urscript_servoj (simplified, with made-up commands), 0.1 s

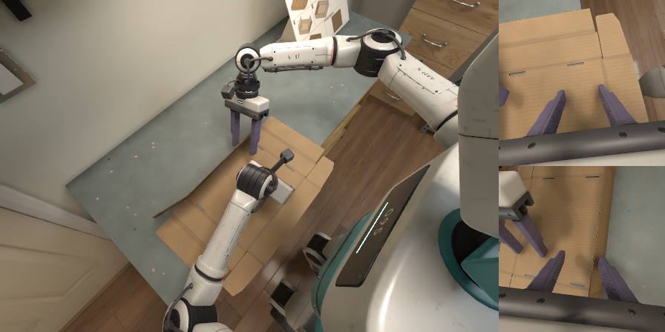R joints 85 29 -92 69 -66 82 -51, 507 -102 67, -24 37 -90, 97 1 -25, 66. L joints 49 16 -66 109 -121 82 -11, 356 -93 19, 0 -48 -88, -100 -1 0, 64. Torso joints 366. Base. Camera 237 179 688, 30 -34 -89, -76 -65 -1
right: servoj([1.4862, 0.5108, -1.5977, 1.2093, -1.1556, 1.4350, -0.8859])
right: rq_move(124)
left: servoj([0.8491, 0.2733, -1.1577, 1.9015, -2.1047, 1.4248, -0.1851])
left: rq_move(127)
set_torso([0.366])
set_base([0.000, 0.000, 0.0000])

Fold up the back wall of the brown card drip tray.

right: servoj([1.5024, 0.4793, -1.5911, 1.1449, -1.1853, 1.4193, -0.9272])
left: servoj([0.8626, 0.2635, -1.1393, 1.9686, -2.1137, 1.4843, -0.1209])
left: rq_move(124)
set_torso([0.363])
set_base([0.000, 0.000, -0.0001])
